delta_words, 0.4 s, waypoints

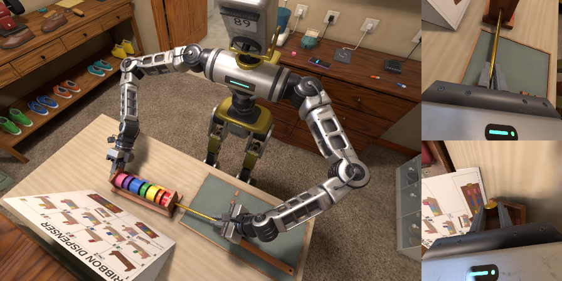R -383 752 362, -29 64 -71, 24 77 59, 27. L 24 748 190, -66 70 27, 38 0 92, 9. Base. Camera 799, 1 81 59, 100 -1 0

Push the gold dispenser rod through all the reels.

R right 1 up 1 tipaway 0 close 8 L left 84 away 36 tipaway 0 close 9 B500500500
